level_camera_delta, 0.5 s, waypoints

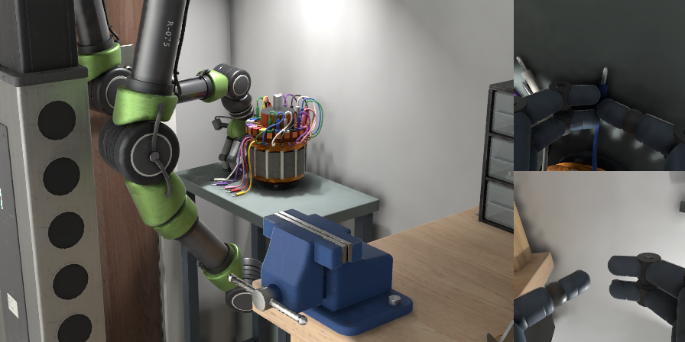R 192 673 1459, 77 0 64, -64 -1 77, 14, tips 0 -16 130, 12 15 131, -12 15 131. L -53 669 1974, -12 97 -19, 57 22 79, 0, tips 0 7 129, 12 -8 131, -12 -6 131. Base. Camera 672, 0 32 95, 100 1 0

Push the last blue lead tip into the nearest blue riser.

R500500500t500500499i500500500m500500500 L500499500500500500500t500494496i500507496m500505497 B500500500
